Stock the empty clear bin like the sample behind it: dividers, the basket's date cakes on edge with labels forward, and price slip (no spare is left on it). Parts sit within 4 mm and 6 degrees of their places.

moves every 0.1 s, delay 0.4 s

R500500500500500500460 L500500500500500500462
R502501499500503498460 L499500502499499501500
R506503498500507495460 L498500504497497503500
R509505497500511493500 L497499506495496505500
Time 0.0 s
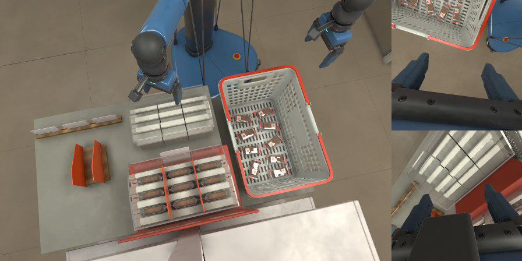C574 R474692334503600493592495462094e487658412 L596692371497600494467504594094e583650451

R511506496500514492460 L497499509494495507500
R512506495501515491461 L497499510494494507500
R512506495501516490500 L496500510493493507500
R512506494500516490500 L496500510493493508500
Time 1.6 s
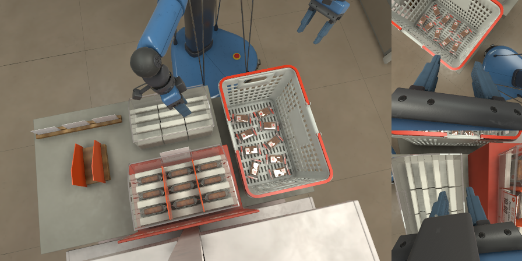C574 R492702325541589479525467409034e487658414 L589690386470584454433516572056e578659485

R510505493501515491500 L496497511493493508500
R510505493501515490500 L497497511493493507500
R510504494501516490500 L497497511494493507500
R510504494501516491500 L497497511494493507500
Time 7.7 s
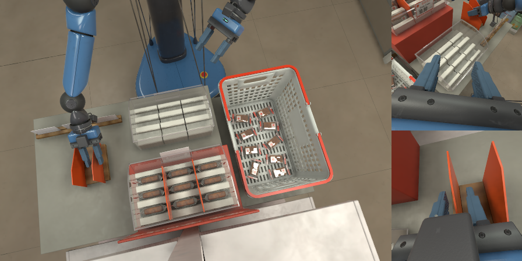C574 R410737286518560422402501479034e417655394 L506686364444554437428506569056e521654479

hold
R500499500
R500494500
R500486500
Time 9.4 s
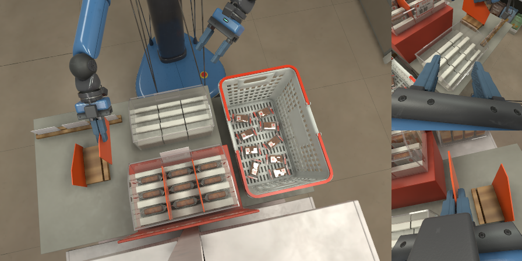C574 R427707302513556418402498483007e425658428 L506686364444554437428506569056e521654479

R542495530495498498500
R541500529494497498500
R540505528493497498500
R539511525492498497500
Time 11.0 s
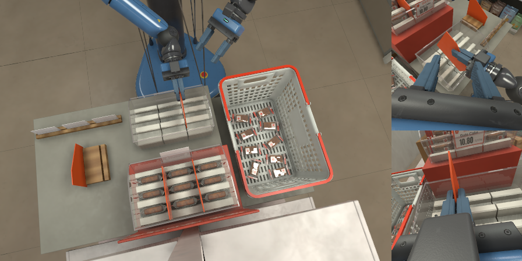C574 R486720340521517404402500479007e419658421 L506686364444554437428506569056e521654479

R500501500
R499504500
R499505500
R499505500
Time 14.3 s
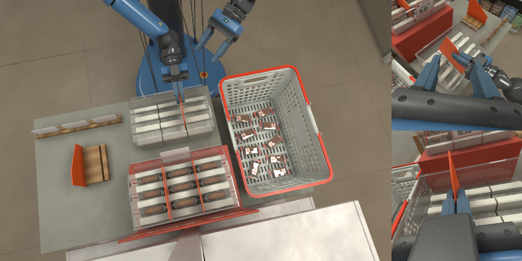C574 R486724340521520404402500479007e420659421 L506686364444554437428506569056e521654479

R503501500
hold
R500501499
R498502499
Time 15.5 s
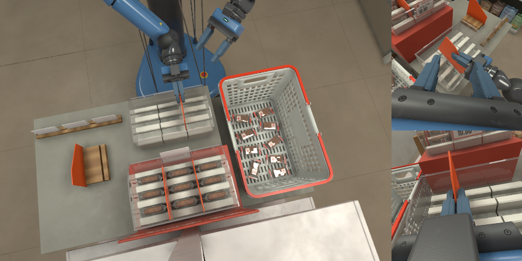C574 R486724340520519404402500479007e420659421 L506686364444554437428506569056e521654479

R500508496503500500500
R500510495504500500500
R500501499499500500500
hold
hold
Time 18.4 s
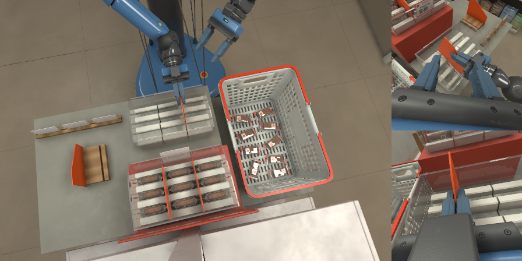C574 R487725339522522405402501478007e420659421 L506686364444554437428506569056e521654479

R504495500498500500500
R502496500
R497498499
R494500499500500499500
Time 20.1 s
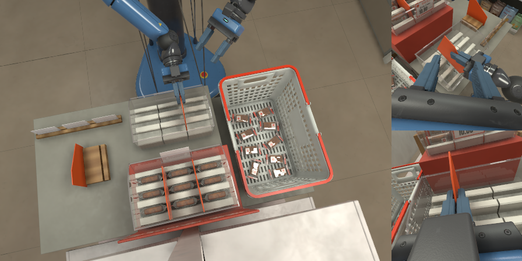C574 R486724339522522405402500478007e420658421 L506686364444554437428506569056e521654479

R501504497505500501500
hold
hold
R500500500
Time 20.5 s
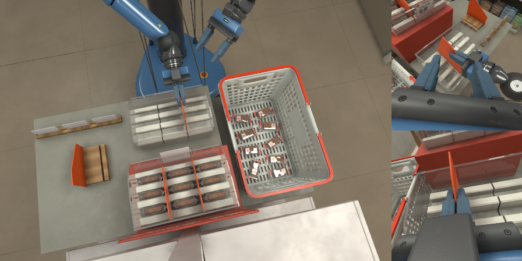C574 R487726337521530407402501478007e420658421 L506686364444554437428506569056e521654479

hold
R500501499501500500500
R501507494507500502500
R502513489513500503500
R503516488516500503500
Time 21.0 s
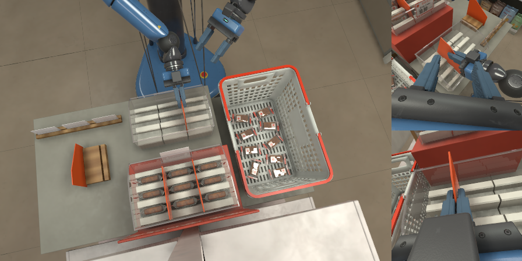C574 R487727336521534408402501478007e420658421 L506686364444554437428506569056e521654479

R503516489515500503500
R502512492510500502500
R501508496506500501520
R501504499
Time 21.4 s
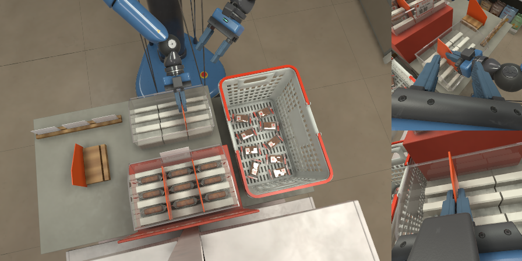C574 R488731333519547414402500478007e421659421 L506686364444554437428506569056e521654479

hold
hold
hold
hold
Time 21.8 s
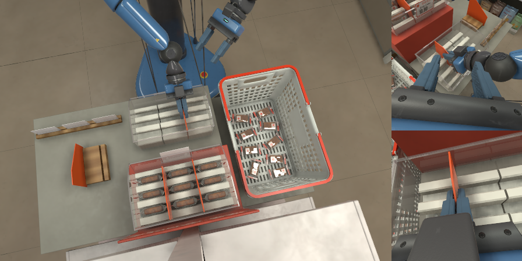C574 R489736330518559421402501478013e425659418 L506686364444554437428506569056e521654479

R499498502
R497491512
R493484521
R484478519
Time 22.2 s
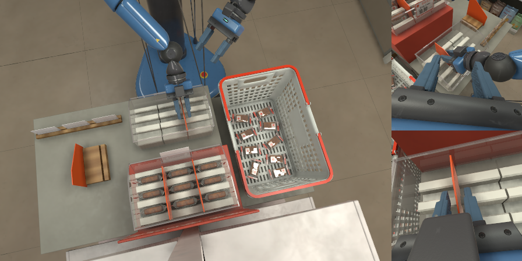C574 R489736330518558421402501478027e425659418 L506686364444554437428506569056e521654479

R475476511
R466479495501501501500
R460483482502501502500
R459485476502501502500
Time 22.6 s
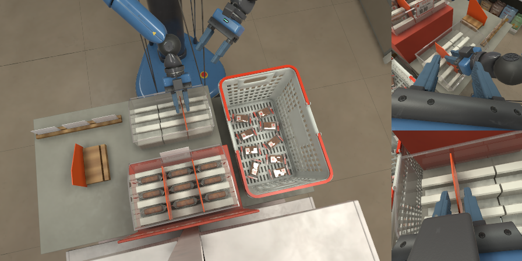C574 R485730337518559421402501478027e417658424 L506686364444554437428506569056e521654479

R458487475502501502507
R457489475502501501500
R457490475501501501500
R455492476500501502500
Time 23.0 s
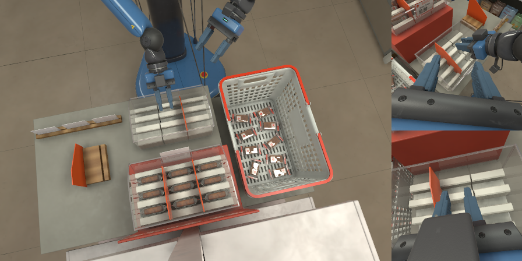C574 R471722332517561422402500479027e412657432 L506686364444554437428506569056e521654479

R454494478500501502500
R454496480501501501500
R453499481
R452502482
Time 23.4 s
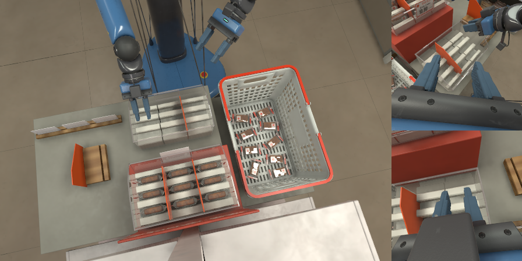C574 R452718321515563424402499480030e417656437 L506686364444554437428506569056e521654479

R452504485
R453505486499499500500
R453506486499499499500
R453507487499498499500
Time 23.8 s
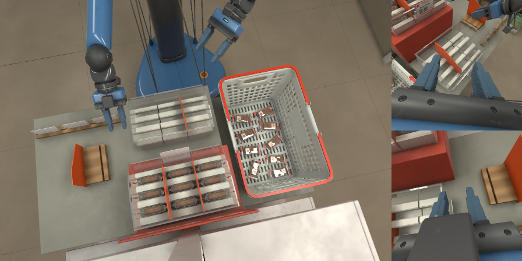C574 R429717311514564424402498481034e425658432 L506686364444554437428506569056e521654479

R453507487498498499500
R456506487497498499500
R461506488497498499500
R475508487
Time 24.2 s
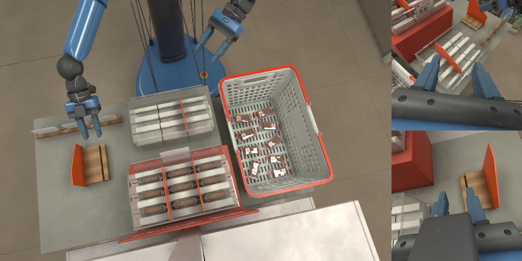C574 R410719305516563424402500480034e426658424 L506686364444554437428506569056e521654479

R490510486
R498506491
R500502497
hold
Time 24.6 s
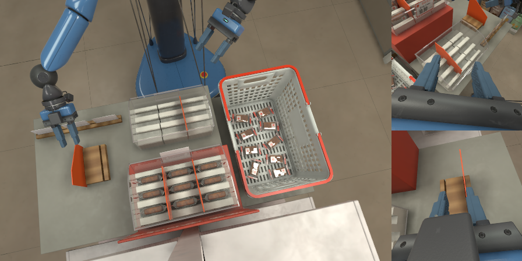C574 R392722299520559421403501476034e420658411 L506686364444554437428506569056e521654479

hold
R501510490500501500500
R502522479501502500500
R503524474
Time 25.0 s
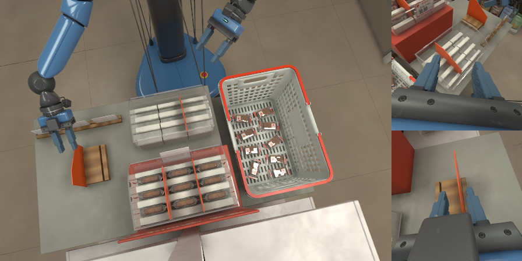C574 R391724296519559422403501476034e417657405 L506686364444554437428506569056e521654479

R504521476
R504516480
R503511486
R502505493
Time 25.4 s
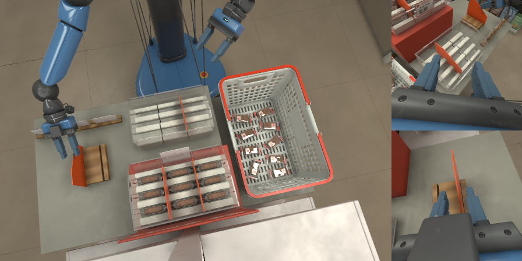C574 R392730290518559422402501478034e414656399 L506686364444554437428506569056e521654479

hold
hold
R500500500500501500466
hold
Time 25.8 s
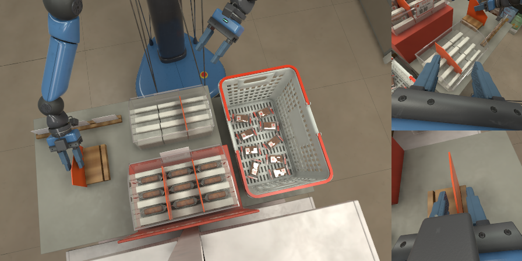C574 R393737282518560422402501478034e409650385 L506686364444554437428506569056e521654479

hold
hold
hold
hold
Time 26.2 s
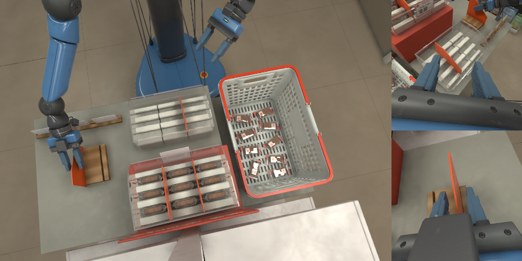C574 R393737282517560422402501479034e408650383 L506686364444554437428506569056e521654479

hold
hold
R500498500
R500493501
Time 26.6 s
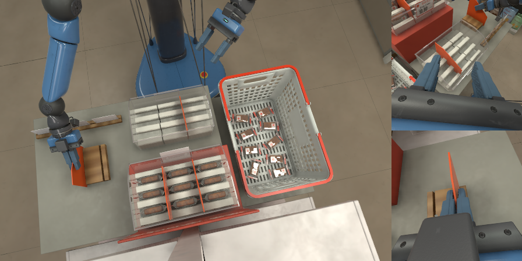C574 R393737282517560422402501479007e408650383 L506686364444554437428506569056e521654479

R500486501
R500476500
R502469502500500501500
R509468510499503504500
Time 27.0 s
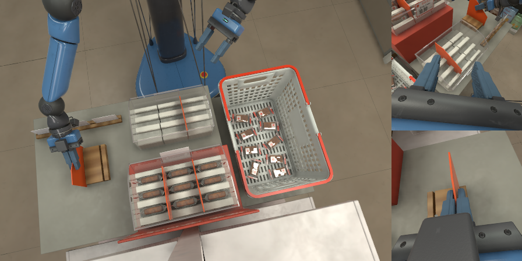C574 R393736282517560422402501479007e409651385 L506686364444554437428506569056e521654479

R518470518498508506500
R527471522496509507500
R534471523494508506500
R538473524492506505500
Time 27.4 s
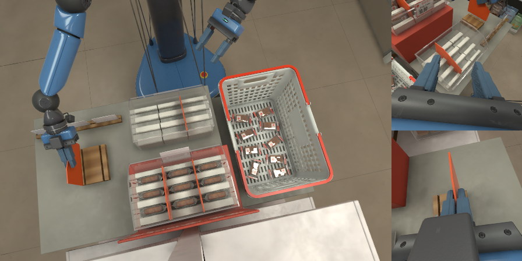C574 R395724284514560422402498481007e415656397 L506686364444554437428506569056e521654479

R539476525491505505500
R536479525491503504500
R531482524491500502500
R528484524491499501500
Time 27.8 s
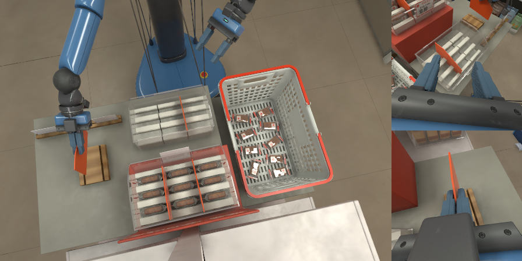C574 R409712295499555416401488494007e425659419 L506686364444554437428506569056e521654479

R526486524492499501500
R524488524493498500500
R522489525493497499500
R524491527494496498500
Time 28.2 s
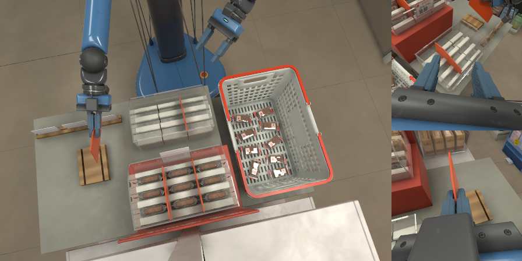C574 R421704304494545411401483498007e425658432 L506686364444554437428506569056e521654479

R528494528495495497500
R530497527495494496500
R531503524495494495500
R532507522495494494500
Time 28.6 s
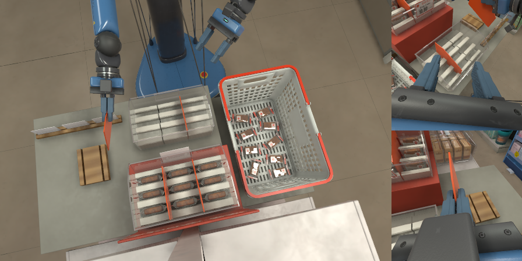C574 R431699316497535406402483496007e421655445 L506686364444554437428506569056e521654479

R536513519494493492500
R540522516494493491500
R536529512495494492500
R527533507496495494500
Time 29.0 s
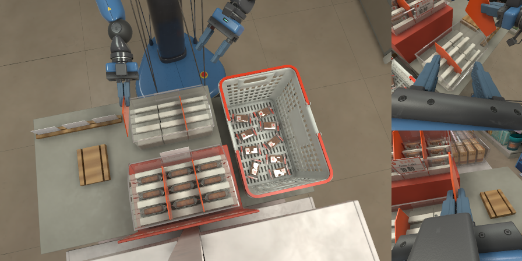C574 R447699329509527404401490488007e409651451 L506686364444554437428506569056e521654479

R516532504498497496500
R507528501
R501518500
R499507500
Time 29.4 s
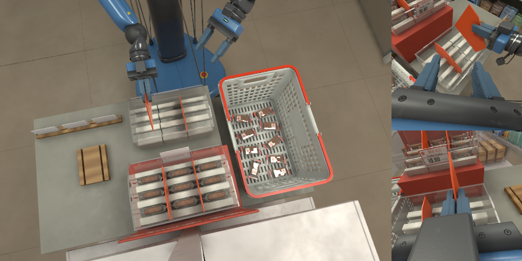C574 R460710334519518404402499480007e405653442 L506686364444554437428506569056e521654479

hold
hold
R500499500
R500501500
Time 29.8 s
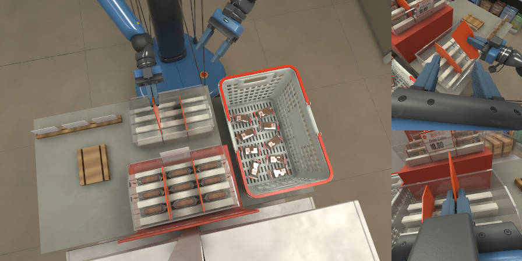C574 R463720335522517404402501478007e410656434 L506686364444554437428506569056e521654479

R500503500
R500505500499500501500
R499505500
R499505500
R499505500
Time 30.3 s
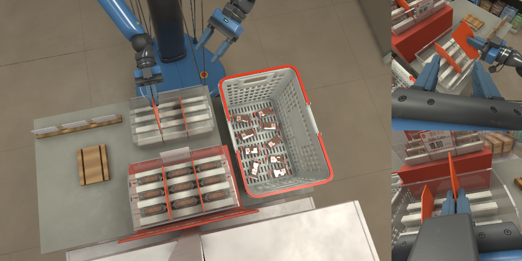C574 R463720335522517404402501478007e410656434 L506686364444554437428506569056e521654479

hold
R499501500
R500501500
hold
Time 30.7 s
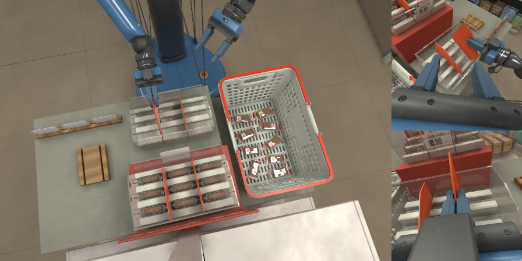C574 R463723335521516404402500478007e412657432 L506686364444554437428506569056e521654479

R500501500501500500500
R500502499502500501500
R501504498504501501500
R501504496506501501500
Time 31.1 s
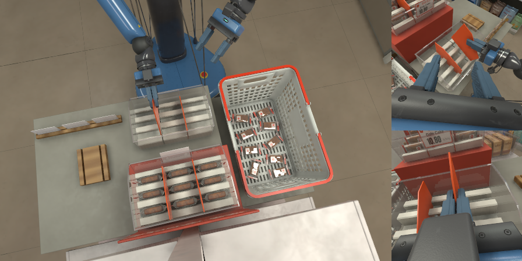C574 R463724335521517404402500478007e412657432 L506686364444554437428506569056e521654479

R501504496506500501500
R500504496505500501500
R501504496505500501500
R501504495506500501500
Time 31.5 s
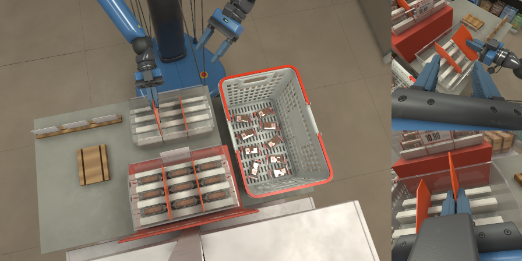C574 R463725334521520404402500479007e412657432 L506686364444554437428506569056e521654479

R501504495506500501500
R501503496505500501500
hold
hold
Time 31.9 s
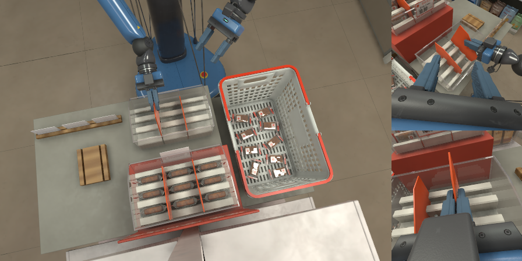C574 R463727333520529406402500479007e412657433 L506686364444554437428506569056e521654479

hold
R500506495506500502500
R501513490513500503500
R502515488514500503500
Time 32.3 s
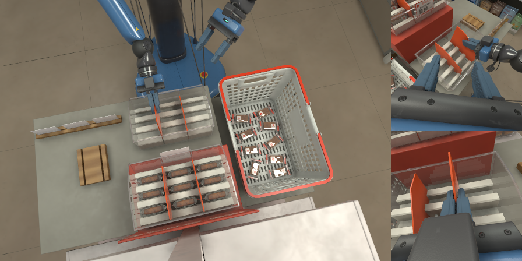C574 R464728331520535409402500479007e413657433 L506686364444554437428506569056e521654479

R502515489513500503500
R502513492511500502500
R502511495508500501500
R501507498505499501520
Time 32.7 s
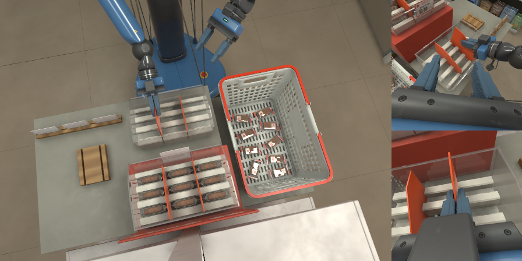C574 R464731329519544412402500479007e415657432 L506686364444554437428506569056e521654479

hold
hold
hold
hold
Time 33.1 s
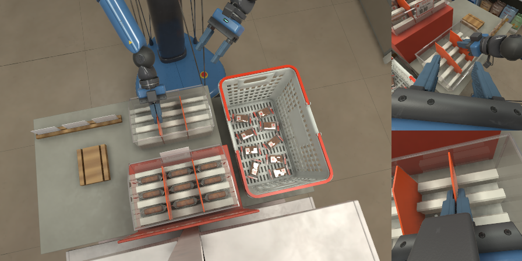C574 R465737325517558421402500479007e419658427 L506686364444554437428506569056e521654479

hold
R499496505
R497488515
R495481522
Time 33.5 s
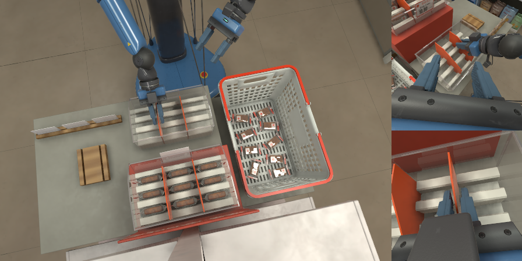C574 R465737325518560422402500478025e419658427 L506686364444554437428506569056e521654479

R495476523
R497475517499500500509
R499476507
R500482500
